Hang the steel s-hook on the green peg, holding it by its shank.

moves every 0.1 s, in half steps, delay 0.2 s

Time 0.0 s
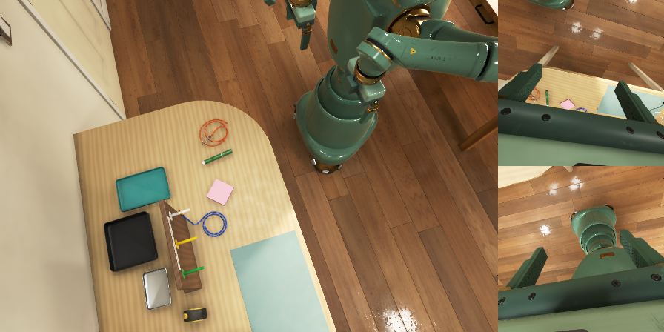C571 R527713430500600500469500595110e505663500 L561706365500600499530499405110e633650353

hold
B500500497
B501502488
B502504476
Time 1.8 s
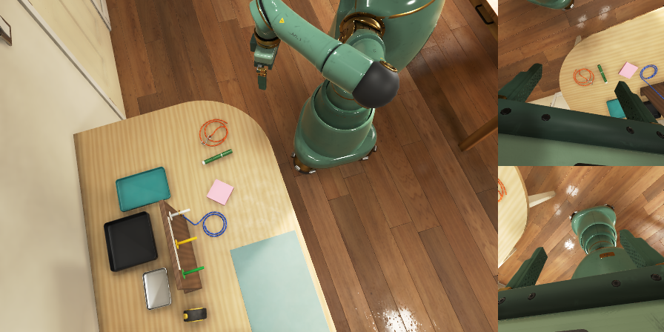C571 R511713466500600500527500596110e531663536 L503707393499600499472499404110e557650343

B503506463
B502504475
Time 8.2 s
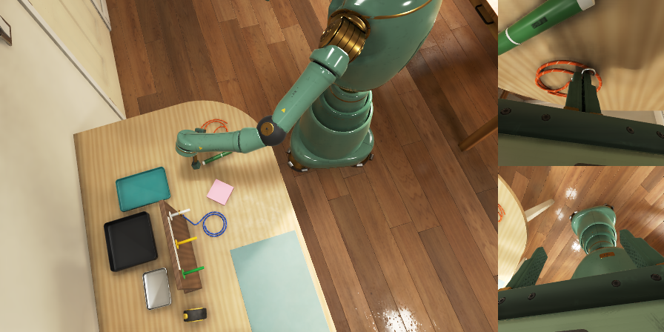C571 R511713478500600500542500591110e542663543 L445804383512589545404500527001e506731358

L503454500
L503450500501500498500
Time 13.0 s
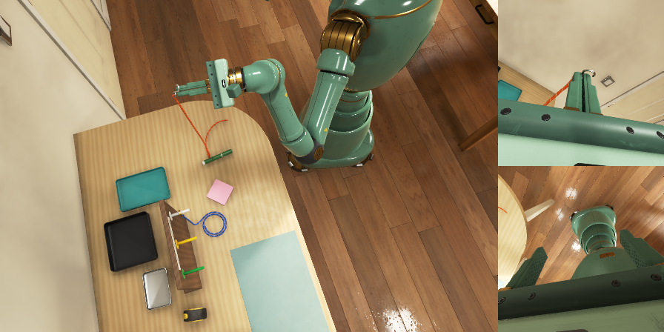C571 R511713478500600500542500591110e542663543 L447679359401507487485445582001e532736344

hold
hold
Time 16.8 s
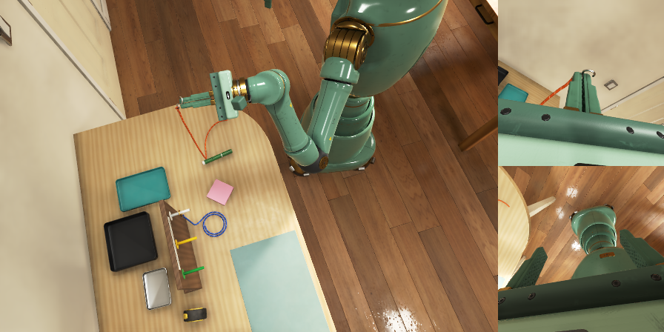C571 R512713469500600500541500591110e542663535 L450678349401507485484445582001e536736335

B477531513
B475533514
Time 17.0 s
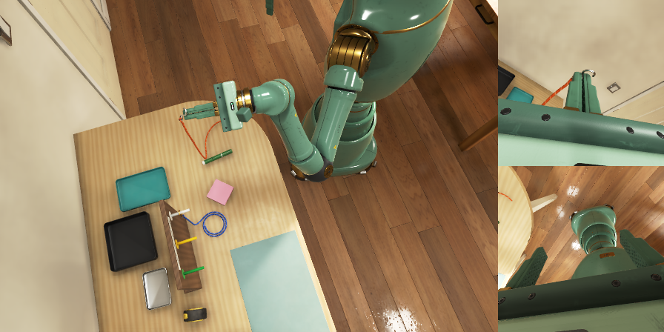C571 R513713461500600500539500592110e542663528 L453679341402507483482445582001e539736328

B474534515
B474535515
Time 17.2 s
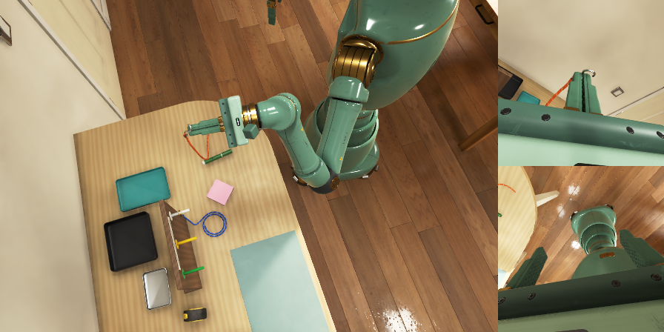C571 R514713454500600500538500593110e542663519 L456679333402507482481445581001e543736319

B474535514
B474534514
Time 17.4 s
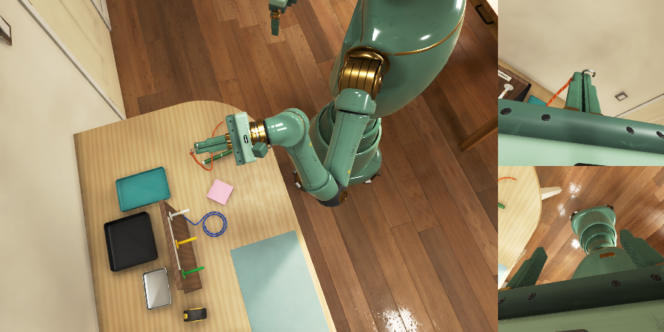C571 R516713441500600500535500594110e543663509 L462678318402507479479445581001e548736309

B475533514
B476532514
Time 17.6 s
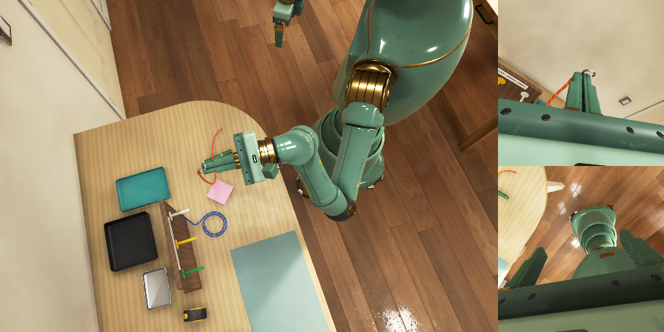C571 R519713430500600500533500594110e543663499 L466679306403507477477445580001e553736299

B478530513
B480527511
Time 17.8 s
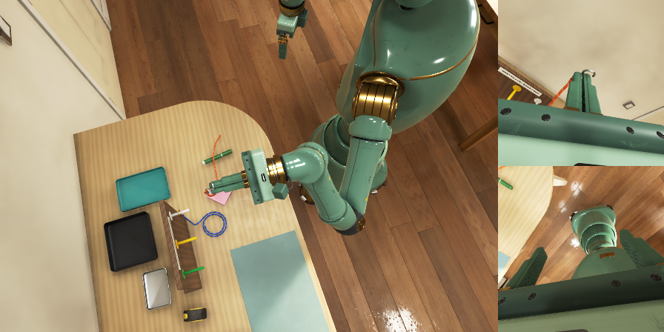C571 R521713420500600500531500595110e544663489 L471679295403507475476445580001e558736290

B482524510
B484521509
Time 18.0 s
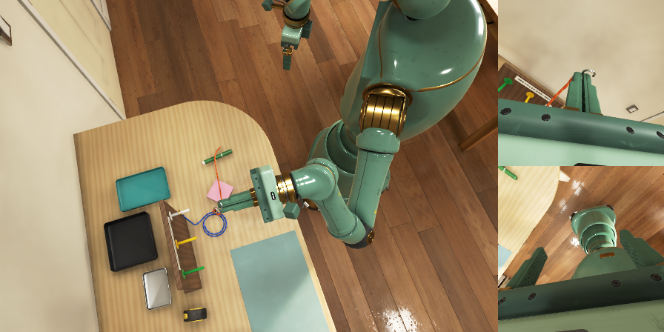C571 R523713410500600500530500596110e545663480 L476679285404507474474445579001e563736281

B487517507
B491513505
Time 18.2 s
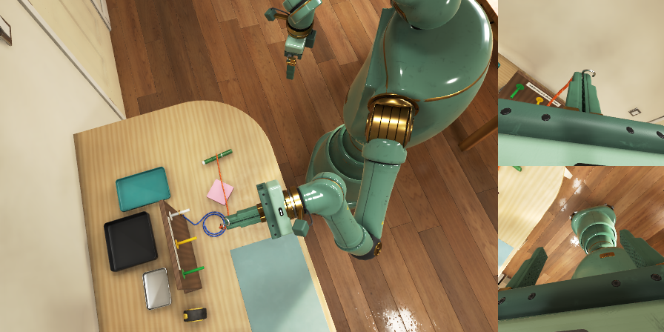C571 R525713403500600500528500596110e546663473 L480679277404507472473445579001e566736274

B494508504
hold
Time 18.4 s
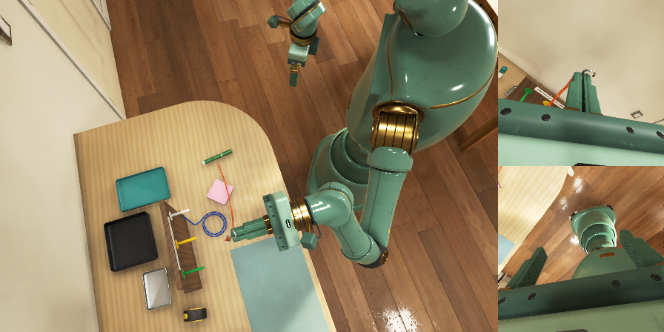C571 R527712397500600500527500596110e547663468 L483679271405507471472445579001e569736269

hold
hold
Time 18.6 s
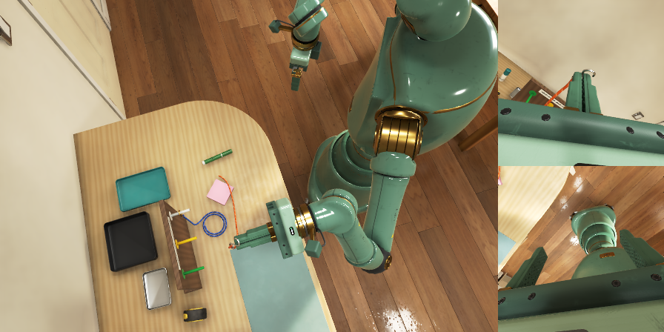C571 R527713395500600500527500596110e547663465 L484679267405507471472445578001e571736267

hold
hold
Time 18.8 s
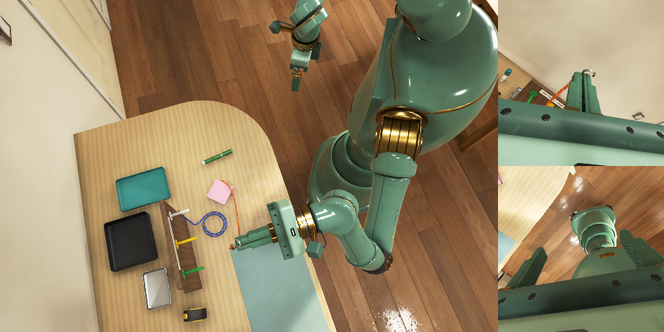C571 R528713395500600500526500596110e547663465 L485678268405507470472445578001e571736267

hold
hold
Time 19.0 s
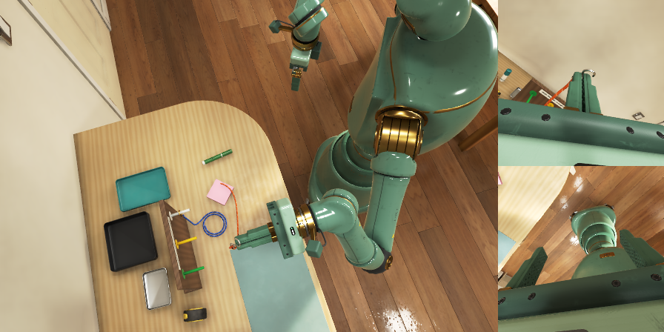C571 R527713395500600500526500596110e547663465 L484679268405507470472445578001e571736267

hold
hold
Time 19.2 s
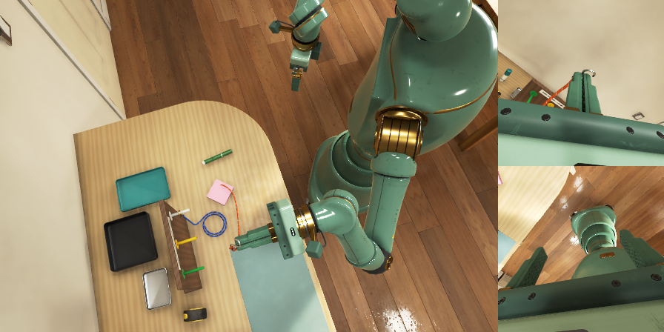C571 R528713395500600500526500596110e547663465 L485679267405507470472445578001e571736267

hold
L497526500
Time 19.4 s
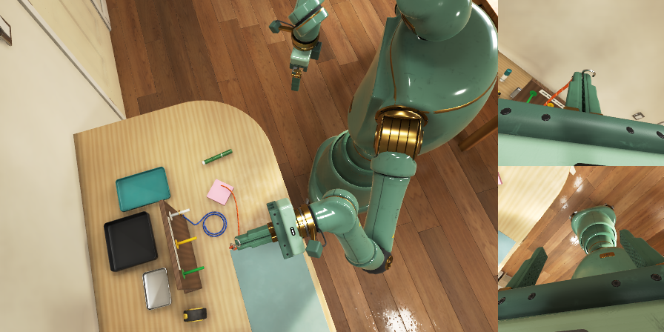C571 R528713395500600500526500596110e547663465 L484678268405507470472445578001e571736267

L493558499
L488590498
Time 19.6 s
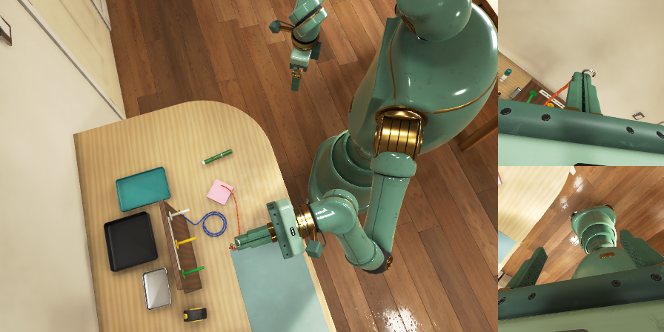C571 R528713395500600500526500596110e547663465 L484679268405507470472445578001e571736267

L484610497
L481620498502500501500
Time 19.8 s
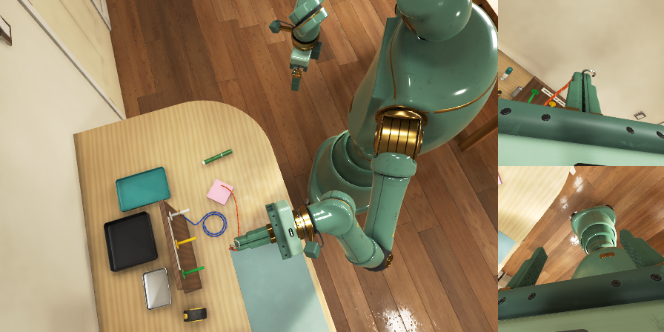C571 R528713395500600500526500596110e547663465 L484684268405507470472445578001e573741269

L480622496e545572572
L478622495e540560571
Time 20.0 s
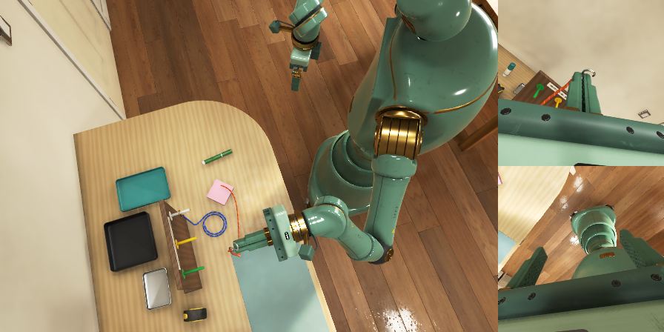C571 R527713395500600500526500596110e547663465 L482696267405507470472445579001e578749275

L477620494e535548564
L472618493e527536555
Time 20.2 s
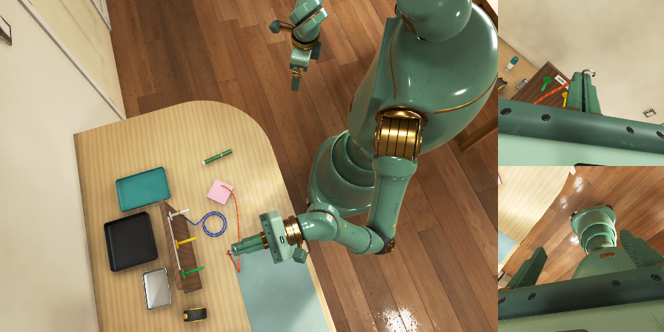C571 R528713395500600500526500596110e547663465 L480709267405507470472445578001e583757283

L469614493e516528547
L468598492e505518532
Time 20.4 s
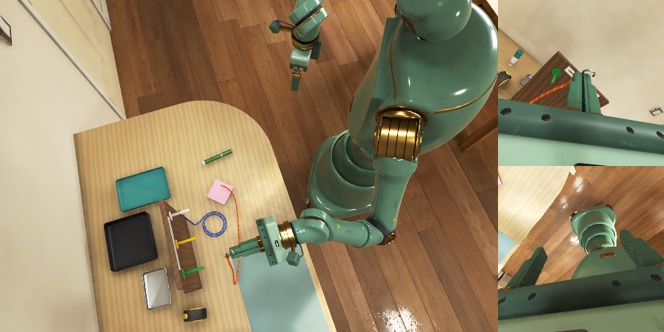C571 R527713395500600500526500596110e547663465 L477722266405507470472445578001e586762290

L471576492e496512520
L475552493
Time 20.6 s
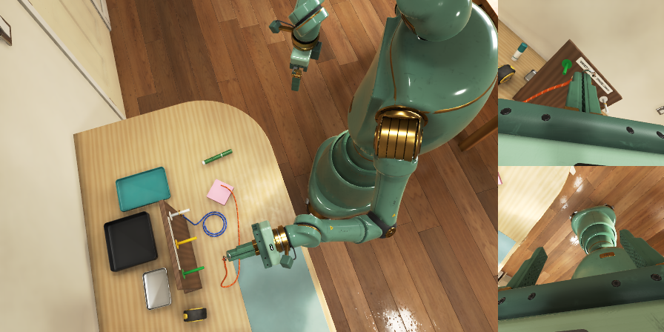C571 R528712395500600500526500596110e547663465 L474734266405507471472445579001e588765295

L481534495
L488516496
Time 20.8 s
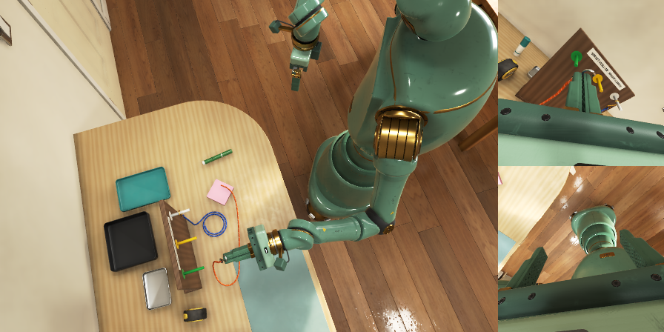C571 R527713395500600500526500596110e547663465 L471743265405507471472445579001e588766297

L496506499
hold
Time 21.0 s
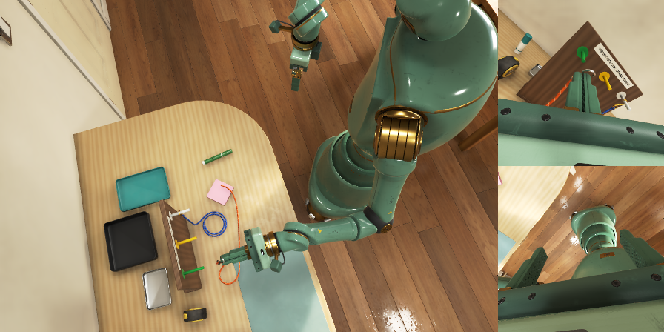C571 R527713395500600500526500596110e547663465 L468747264405507471472445579001e587767298

hold
hold
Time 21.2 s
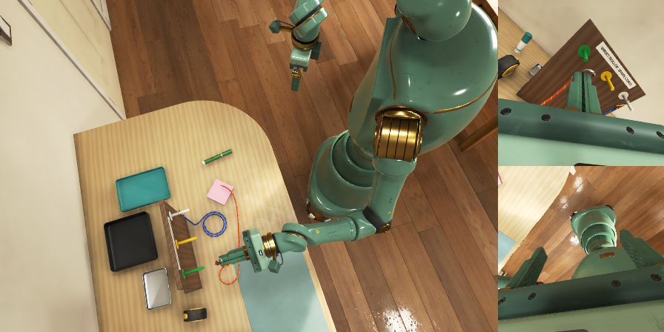C571 R527713395500600500526500596110e547663465 L468748264405507471472445579001e586767298

hold
L501498498
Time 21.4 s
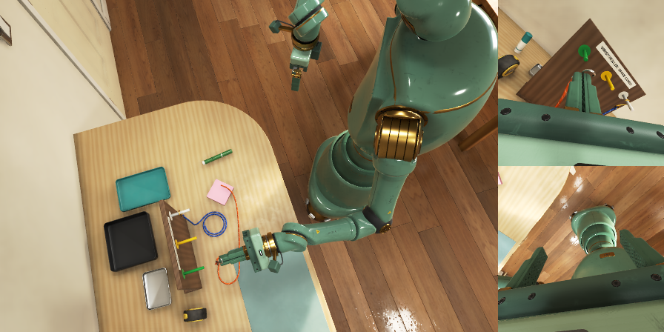C571 R528713395500600500526500596110e547663465 L468748264405507471472445579001e586767298

hold
L503498500
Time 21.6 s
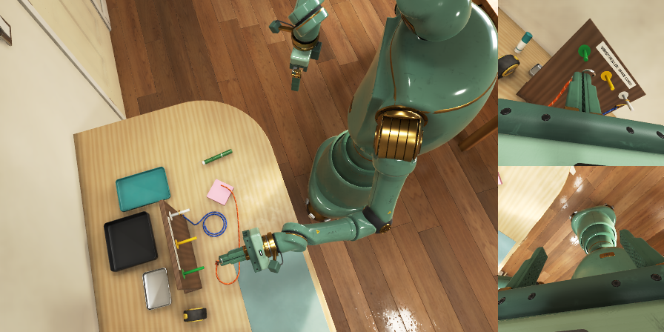C571 R528713395500600500526500596110e547663465 L468748264405507471472445579001e586767298

hold
hold
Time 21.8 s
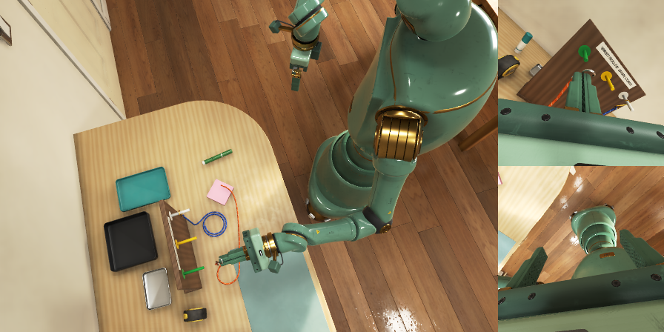C571 R528713395500600500526500596110e547663465 L468748264405507471472445579001e586767297

L500500500502500501500
hold
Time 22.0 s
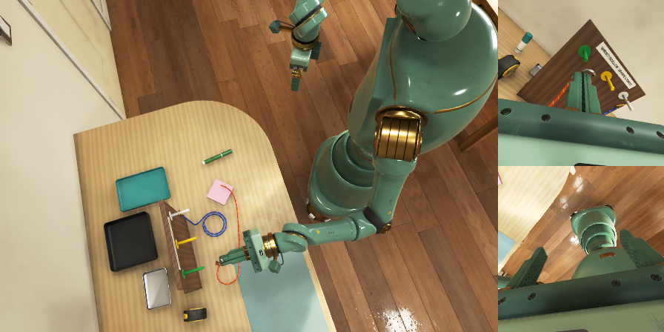C571 R527713395500600500526500596110e547663465 L468747264405507471472445579001e587767297

hold
hold
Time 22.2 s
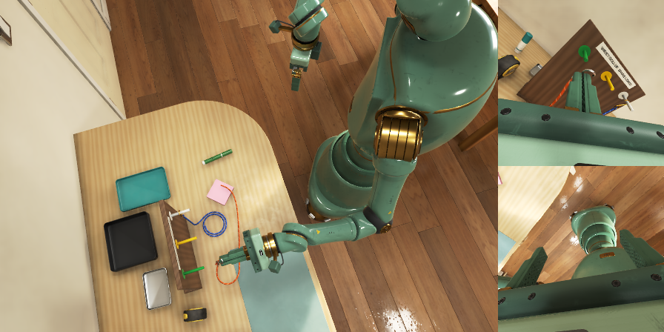C571 R528713395500600500526500596110e547663465 L468748264405507471472445578001e587767297

hold
hold
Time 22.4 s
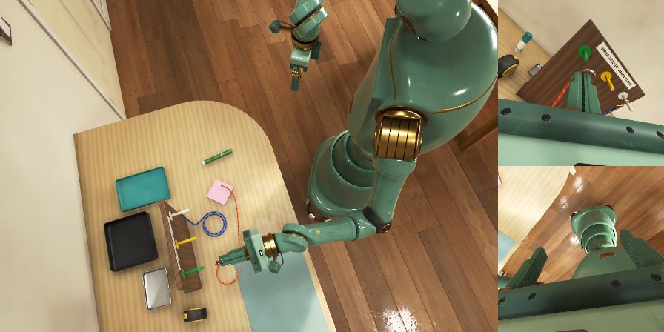C571 R527713395500600500526500596110e547663465 L468748264405507471472444578001e587767298

L487500497500500497500
L472502493501500496500
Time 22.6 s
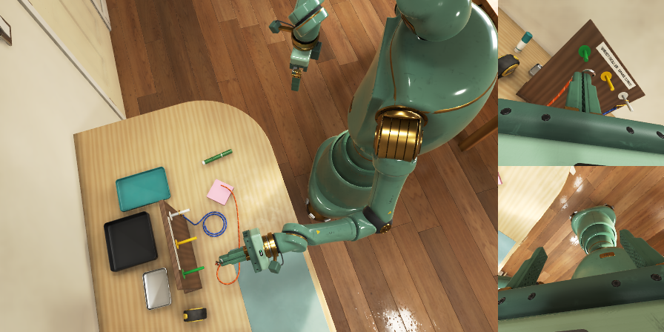C571 R528713395500600500526500596110e547663465 L468748264405507471472444578001e587767298

L471502492
L479502494501500498500
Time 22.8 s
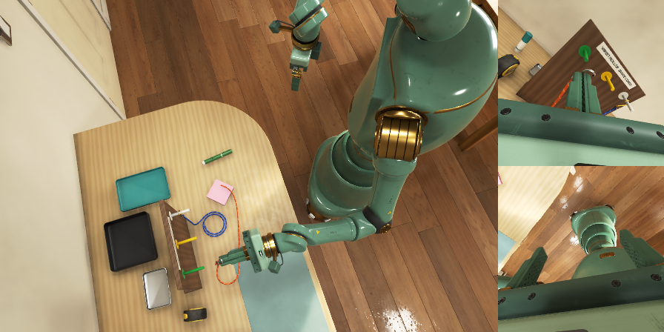C571 R528713395500600500526500596110e547663465 L467748264405507471472444578001e586767297

hold
hold
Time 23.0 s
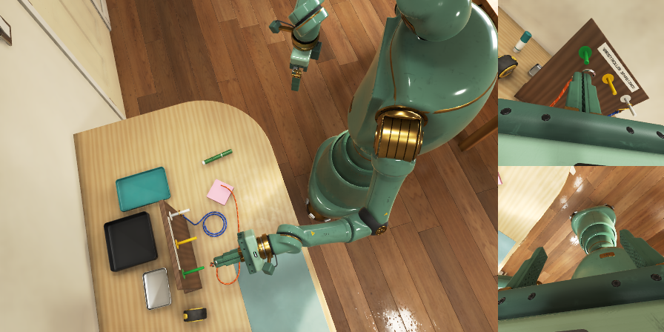C571 R527713395500600500526500596110e547663465 L463748263405509471471444578001e582766296

hold
L500500500
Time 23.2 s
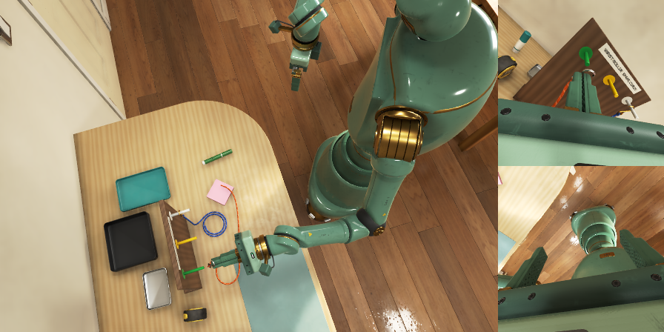C571 R527713395500600500526500596110e547663465 L462748262405509471471444578001e581766295

hold
hold
